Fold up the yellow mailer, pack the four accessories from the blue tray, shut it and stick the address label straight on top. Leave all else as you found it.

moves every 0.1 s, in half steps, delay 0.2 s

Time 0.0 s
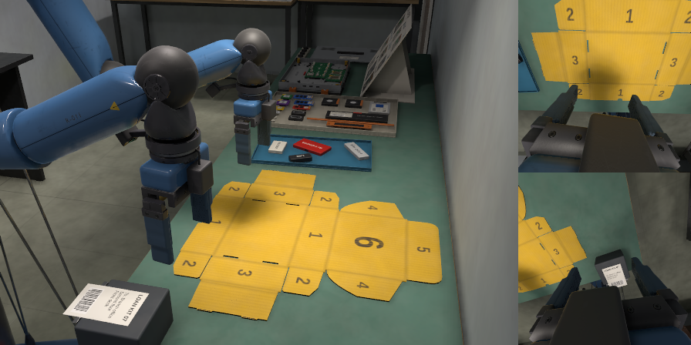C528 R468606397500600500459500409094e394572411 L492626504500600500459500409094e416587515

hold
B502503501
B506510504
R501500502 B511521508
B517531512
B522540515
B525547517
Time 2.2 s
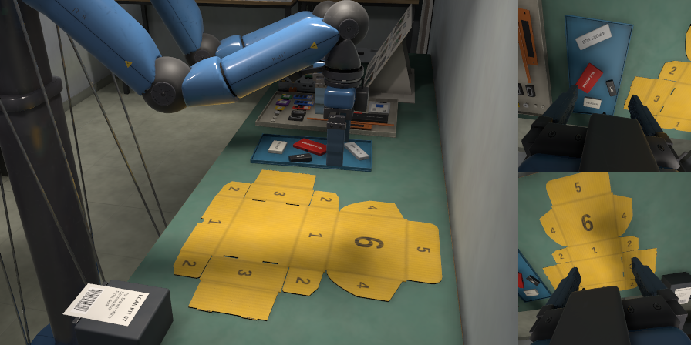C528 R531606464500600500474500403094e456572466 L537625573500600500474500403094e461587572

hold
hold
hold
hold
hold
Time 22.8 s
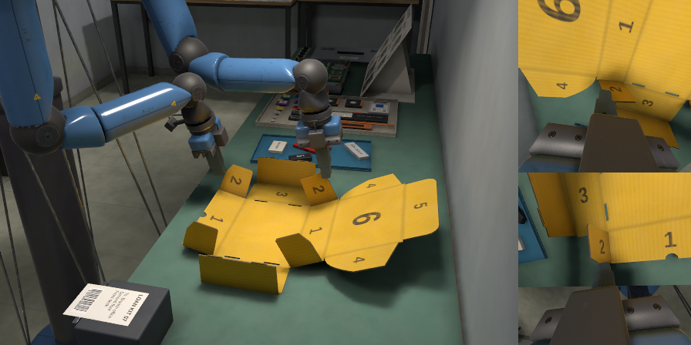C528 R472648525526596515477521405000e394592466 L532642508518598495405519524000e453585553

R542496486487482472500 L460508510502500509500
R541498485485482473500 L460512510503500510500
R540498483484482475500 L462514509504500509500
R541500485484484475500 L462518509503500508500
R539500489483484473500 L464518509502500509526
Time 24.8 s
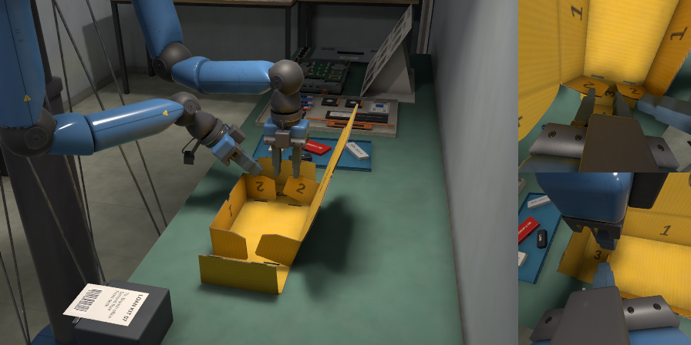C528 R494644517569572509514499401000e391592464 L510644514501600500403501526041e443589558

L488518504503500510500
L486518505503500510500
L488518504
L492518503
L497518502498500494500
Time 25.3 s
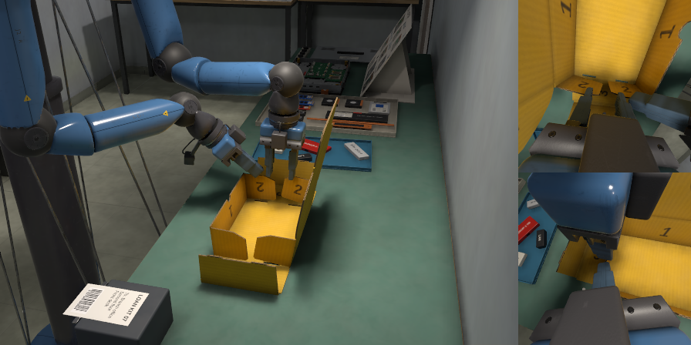C528 R494644517568572509514499401000e391592464 L506646515495600501404495526043e443589558

R498504497 L501520502497500485500
R489478488 L503518500497500490500
R479452478500502503540
R485450459503506508540
R494468438505512514540
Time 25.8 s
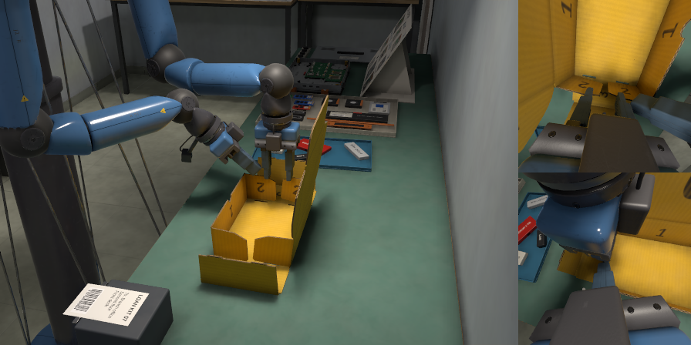C528 R492639515568573508513499401000e388592462 L506647515503600499403503526042e439590561

R502484419507516517540
R504494408508520521540
R506498404509522523540
R506498404509522523540
R506498404509522523540
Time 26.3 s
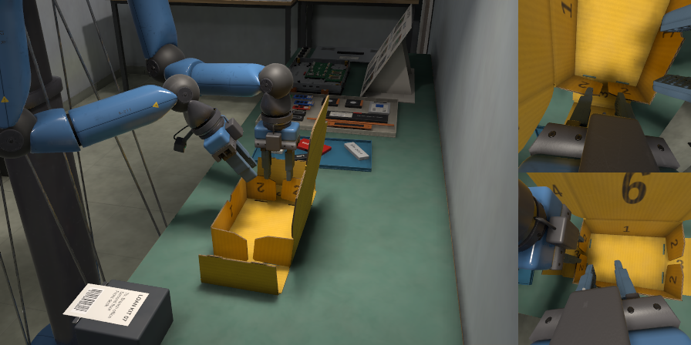C528 R491634495557582505499506400043e384591462 L506647515503600499403503526042e439590561

R505498402509520523529
R502500402510518520500
R499500404509516518500
R491504404509510516500
R489504404510506513500
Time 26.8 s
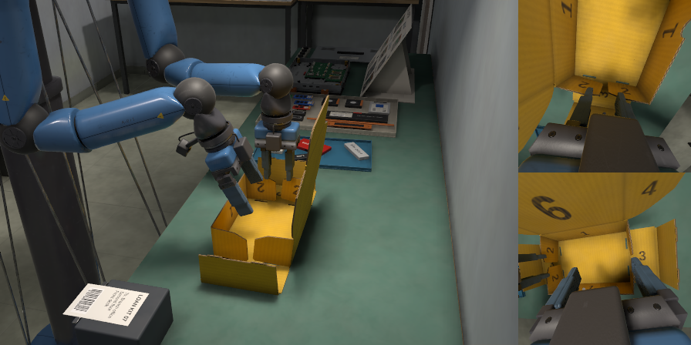C528 R491633468540591505479514403094e388592467 L506647515503600499403503526042e439590561

R484508405508502511500
R486512413508500507500
R491534447505500504500
R499550481502500503500
R500536497500500503500
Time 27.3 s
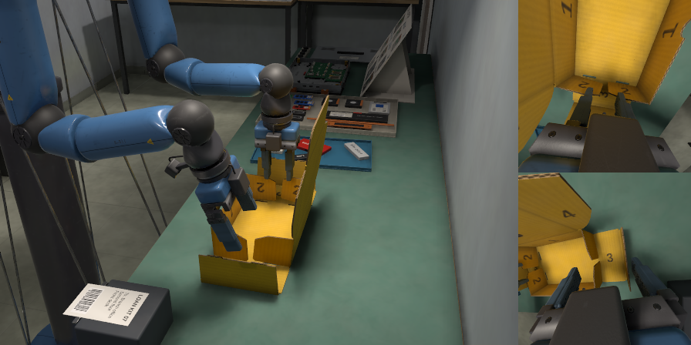C528 R487635444532594512475521406094e395592467 L506647515503600499404503526042e439590561

R503512500
hold
hold
hold
hold
R504502499
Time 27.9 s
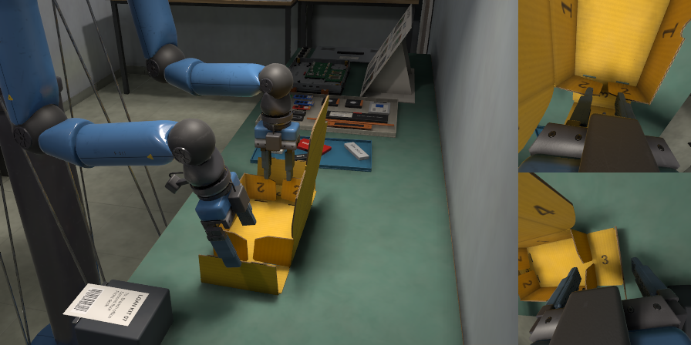C528 R486642443531594513474521406094e396592467 L506647515503600499404503526042e439590561

R506502498
hold
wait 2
R507516512 L497518502503500508495
R511530524 L495520504505500514500
R509528526 L497520502503500510500
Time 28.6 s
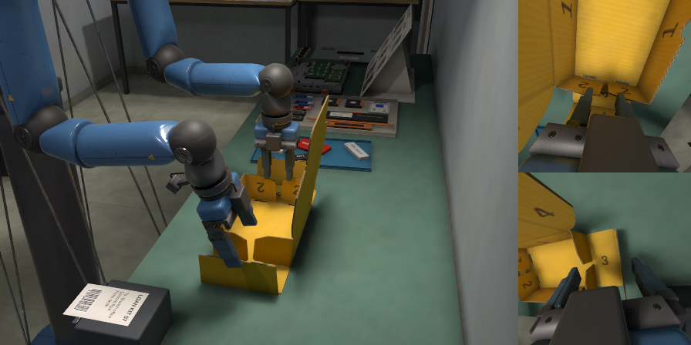C528 R487642442530594513474521406094e396592467 L506647515503600499404503526042e439590561

R507524520
R506538511
R504556502
R503560498
R500552497 L500516503501500502500
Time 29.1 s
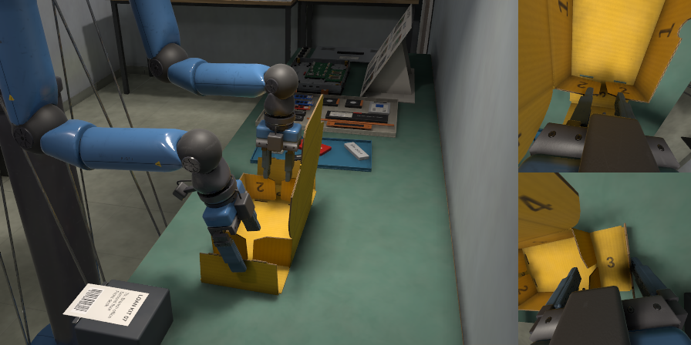C528 R488650448530594512474521406094e396592467 L505647515497600501404497526036e441590559

R504530505
R505506514
R506484515503502490500
R506466518510502480500
R505456521515504477500
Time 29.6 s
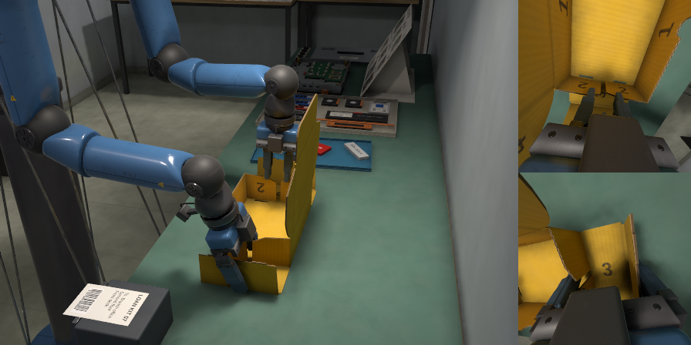C528 R489660448531594512474520406094e395592467 L505647515496600501404496526036e441590559

R506454525518506477500
R508454531522506476500
R509456536524508475500
R511462542525508474500 L501518504
R512470546528508474500
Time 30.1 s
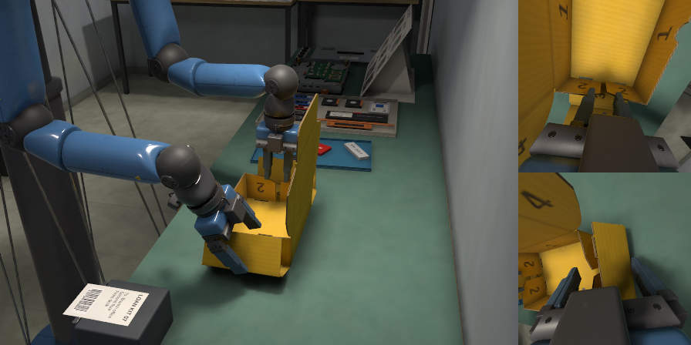C528 R489649451550585519475535410094e387592470 L505647515497600501404497526036e441590559

R512484550532508476500
R511498549532508479474
R509512538523504488500
R507524527
hold
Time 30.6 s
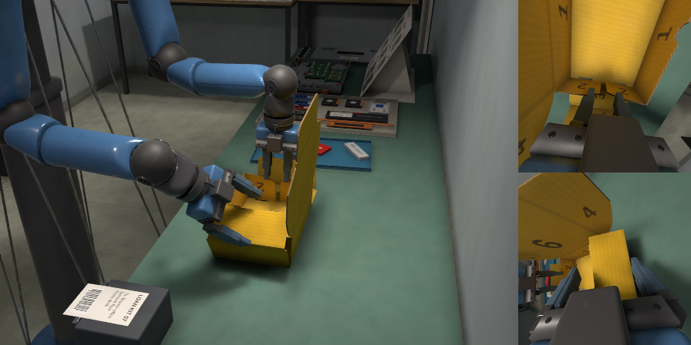C528 R491637459572564527479557420092e377590475 L505647515497600501404497526036e441589559

hold
hold
R504526505504498505479
R503536500492500509500
R503540498476500511500
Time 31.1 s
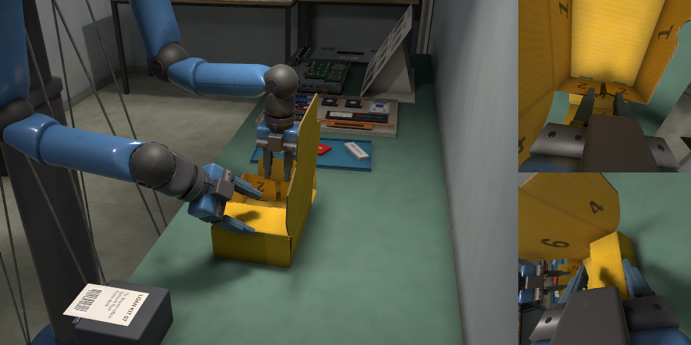C528 R492637462572562530480560422065e377590475 L505647516497600500403497526036e441590559

R505548496468498511500
R508560494468500514500
R512572499467500517500
R511506494503500500500 L511506494501500502500
R512506496514500499500
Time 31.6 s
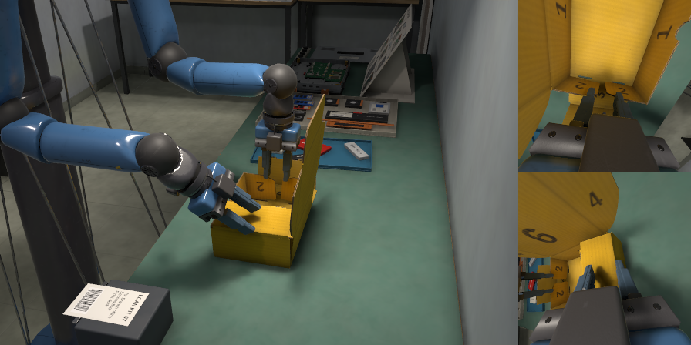C528 R491640460569571513477539411041e376590472 L504647516497600500404497526036e441589559

R513510498503500500496
hold
R502508506
hold
hold
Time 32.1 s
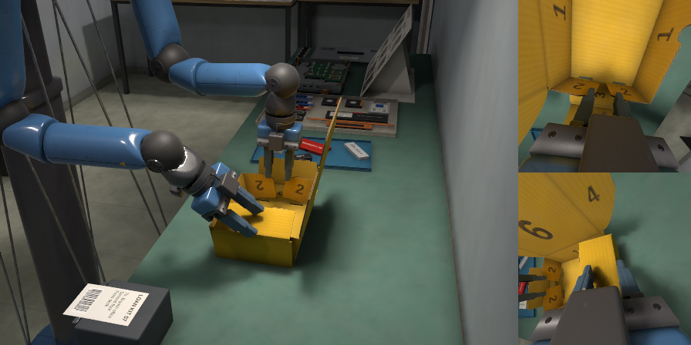C528 R493640458569572511476536410044e376590472 L505646515497600501403497526036e441590559

hold
L503514500
L503518500500500500494
L503520500
L503522500501500502487
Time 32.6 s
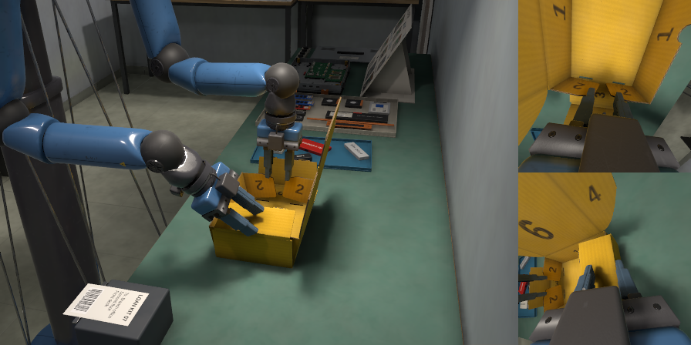C528 R493640459569572511476537410040e376590472 L505646515497600501403497526036e441590559

L503524500
L503528500498500501482
L503522500
L503518500500500500500
hold
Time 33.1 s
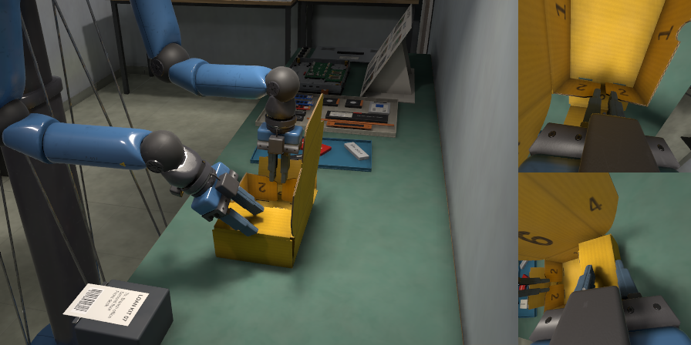C528 R493640459569572511476537410040e376590472 L506649515497600500404497526015e441590559

hold
hold
R501518502515496504504
R501526504525494504500
R501536512521496505500
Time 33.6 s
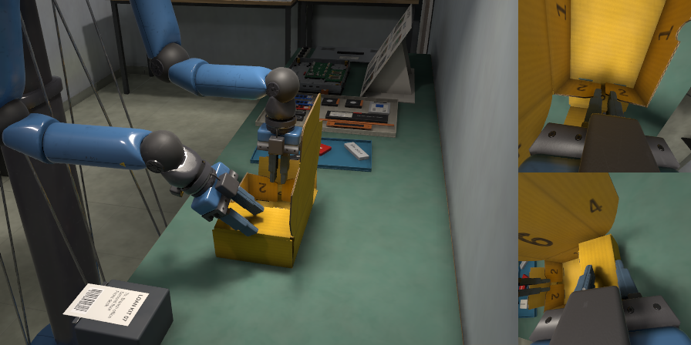C528 R493640459569571512477538411040e376590472 L506649515497600500404497526014e442589559

R501546519
R504556519494498509500 L503518500
R505564516483498515500
R504564509490498513500
R511506494506500501500 L509506496501500502500
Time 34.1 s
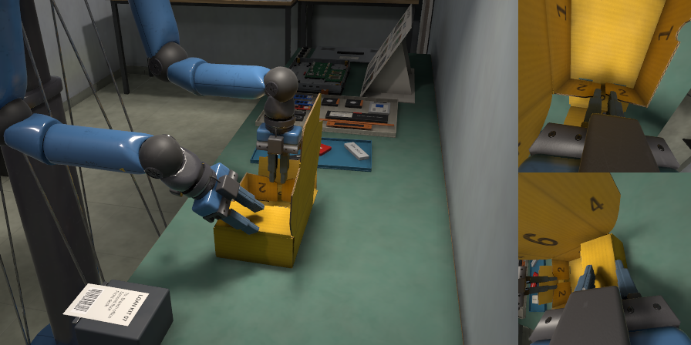C528 R493640461569571515478540411040e378590472 L505649515498600500403498526015e442589559

R523472491508500491495
hold
R497496502500500500500
hold
R501500502
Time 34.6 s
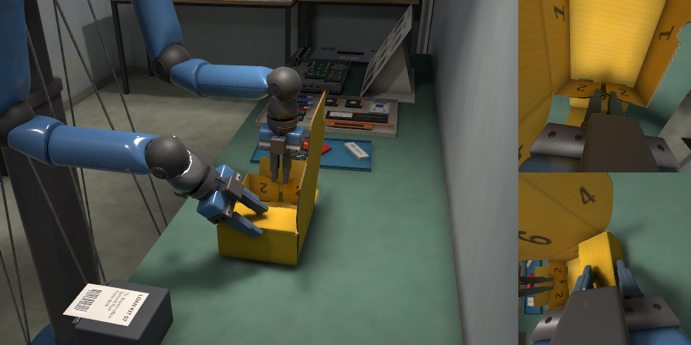C528 R495641460569571516478542412044e378591472 L507648514497600500403497526016e442590559

hold
hold
R500510500 L500512500
R500518500 L500514500
R501514502
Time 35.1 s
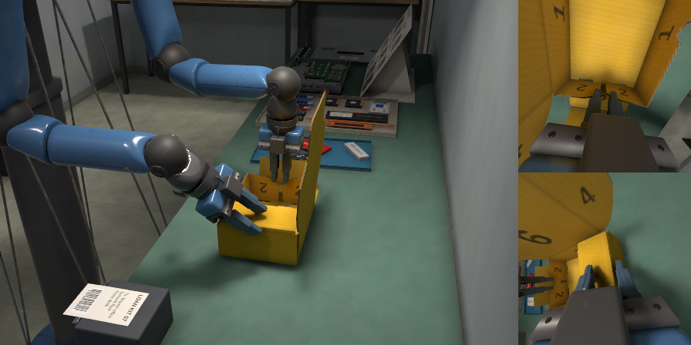C528 R495641460569571516478542412040e378591472 L506648514497600500403498526016e442589559

hold
hold
R501504502500500500508
R503508500498498504500
R504512502496498505500
R505512504496498505500
